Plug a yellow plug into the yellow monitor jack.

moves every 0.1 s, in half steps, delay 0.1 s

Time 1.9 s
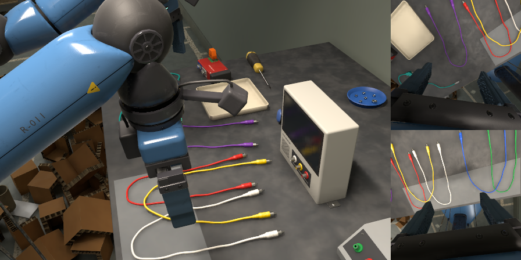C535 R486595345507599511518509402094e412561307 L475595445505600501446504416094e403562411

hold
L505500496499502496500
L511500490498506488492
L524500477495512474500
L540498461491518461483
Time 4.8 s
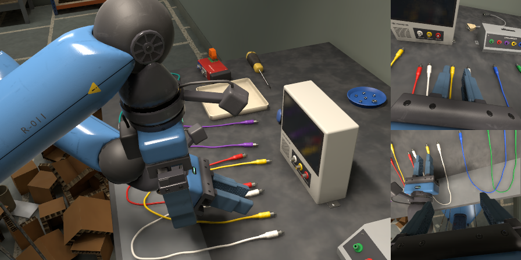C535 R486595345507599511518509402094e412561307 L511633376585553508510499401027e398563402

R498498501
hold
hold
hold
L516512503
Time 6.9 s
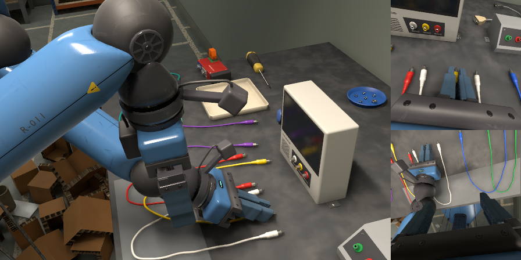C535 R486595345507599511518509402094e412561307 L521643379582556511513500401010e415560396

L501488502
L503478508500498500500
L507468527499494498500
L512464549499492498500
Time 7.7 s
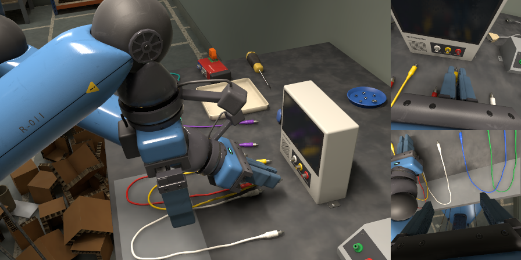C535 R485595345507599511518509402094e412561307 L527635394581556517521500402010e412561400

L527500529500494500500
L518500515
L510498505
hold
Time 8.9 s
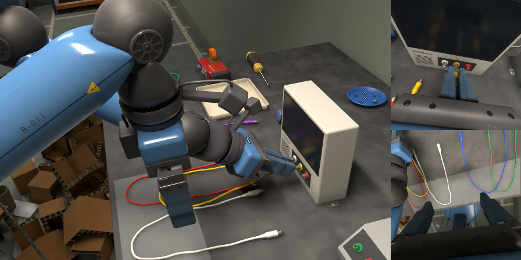C535 R486595345507599511518509402094e412561307 L535635400581556520524500403010e421558400

L514498504
L518498504
L518498504
L521498506
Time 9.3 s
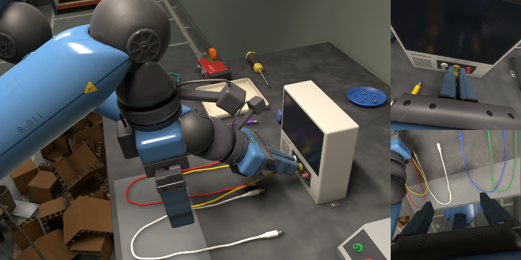C535 R485595345508599511518509402094e412561307 L536635401580556520524500403010e424557400

L521496506
L523496505
hold
hold
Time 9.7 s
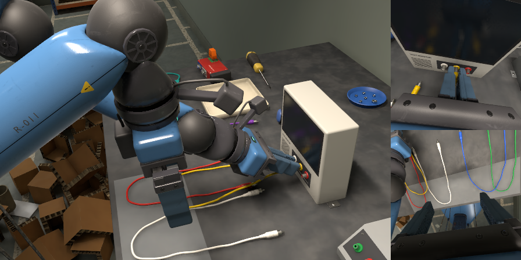C535 R485594345508599511518509402094e412561307 L537635401580557520524500403010e426557400

L521494506501500496500
hold
hold
L521492506500500494500
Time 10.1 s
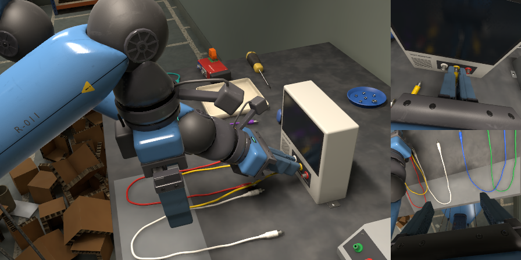C535 R485595345508599511518509402094e412561307 L537635401580557520525500403010e426557400

hold
L523490505
hold
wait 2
L523490505501500497500
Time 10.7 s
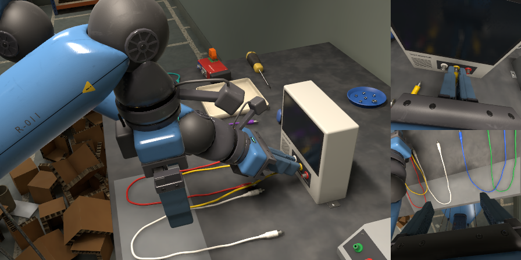C535 R485595345508599511518509402094e412561307 L537635401580556520525500403010e426557400

hold
L525490504499500498500
L525488506
L523488505499500498500
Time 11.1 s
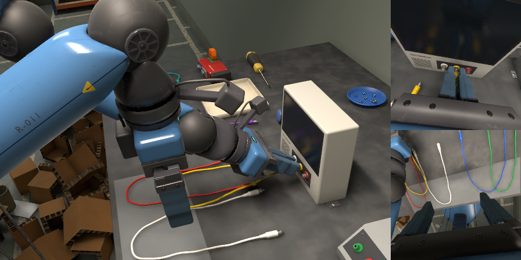C535 R485595345508599511518509402094e412561307 L537635401580557521525501403010e426557400

hold
hold
hold
L511494502499500498500
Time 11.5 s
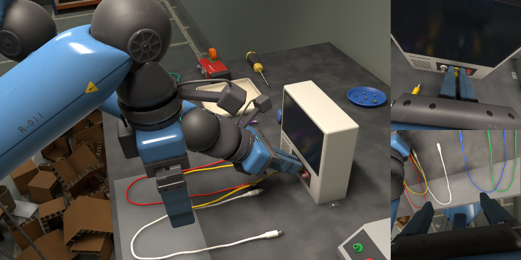C535 R485595345508599511518509402094e412561307 L538635401579558520525500403010e426556400

L504498501500500500500
L500500500
L497500499
L497500499
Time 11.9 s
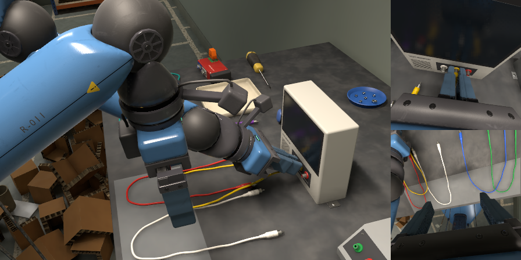C535 R486595345507599511518509402094e412561307 L538635401578559521525500403010e426557400

hold
hold
L497500499500500500522
hold
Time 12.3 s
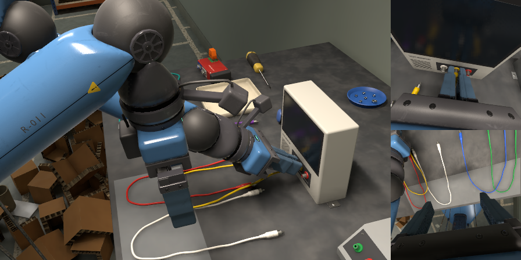C535 R486595345507599511518509402094e412561307 L538635401579558521525500403010e426557400

hold
hold
hold
L497498499
hold
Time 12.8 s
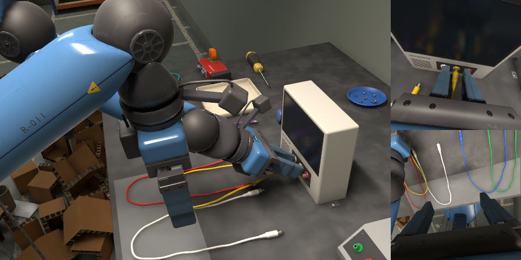C535 R486595345507599511518509402094e412561307 L537635401579558521525501403032e425557400

hold
L495496498500500500505
L484486495
L468472492500500500512
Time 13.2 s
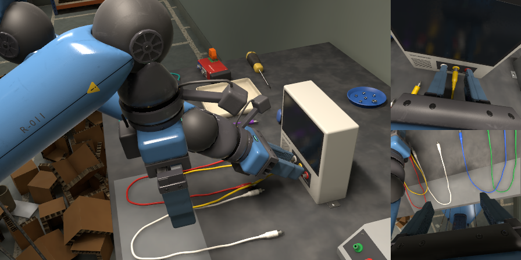C535 R486595345507599511518509402094e412561307 L537635401579558521525500403037e424557400

L449456488
L440442485500500500511
L438436485
L447444488
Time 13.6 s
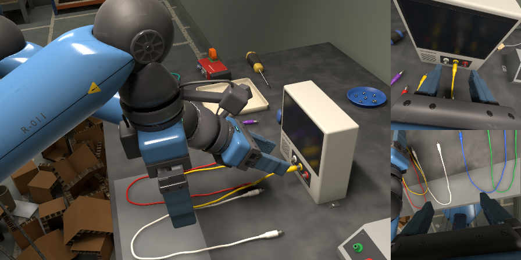C535 R486595345507599511518509402094e412561307 L527626398578559520525500403060e408562402

L463460491
L479478494
L493492498
hold
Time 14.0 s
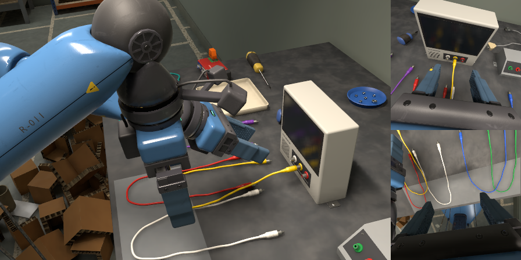C535 R485595345507599511518509402094e412561307 L518617396578559520525500403060e397563404

hold
hold
L498498501
hold
hold
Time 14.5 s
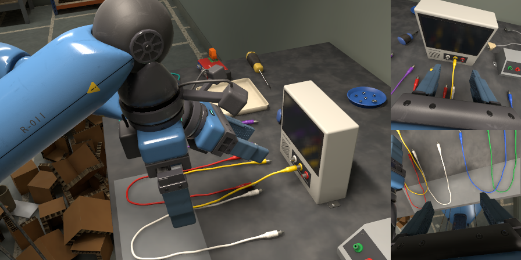C535 R486595345507599511518509402094e412561307 L518617396578558520525500403060e397563404

hold
hold
hold
hold
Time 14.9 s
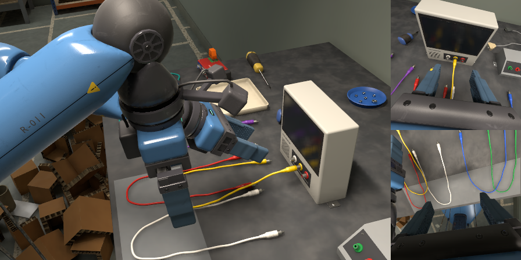C535 R486595345507599511518509402094e412561307 L518617396578559520525500403060e396563404

hold
hold
hold
hold
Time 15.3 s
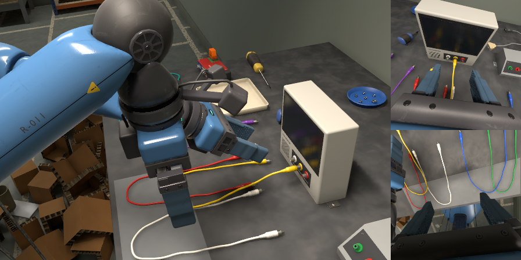C535 R486595345507599511518509402094e412561307 L518617396578559520525500403060e396563404

done
